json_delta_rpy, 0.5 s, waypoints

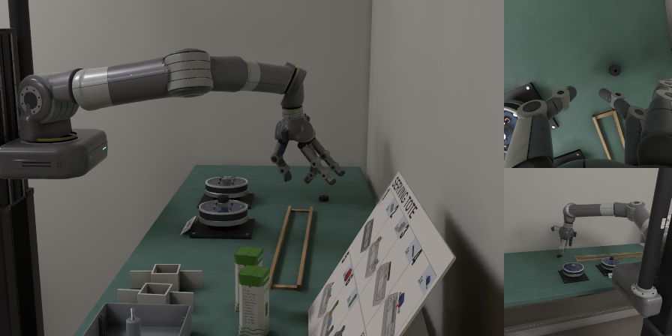R 686 244 80, 9 14 -99, 89 -46 2, 39, tips 0 -33 176, 30 121 160, 0 30 178, -30 118 163. Base. Camera 640 -1629 519, -5 97 -22, 100 5 0

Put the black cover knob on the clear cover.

{"arm": {"position": {"x": 64.6, "y": 3.6, "z": -19.5}, "rotation": {"roll": -7.0, "pitch": 3.2, "yaw": 31.1}, "thumb": {"thumb_x": 0.0, "thumb_y": 0.0, "thumb_z": 0.1}, "index": {"index_x": 0.0, "index_y": 1.8, "index_z": -2.0}, "middle": {"middle_x": 0.0, "middle_y": 0.3, "middle_z": -0.1}, "ring": {"ring_x": 0.0, "ring_y": 3.5, "ring_z": -3.5}}, "base": {"forward": -0.2, "left": 0.0, "turn_left": 0.0}}
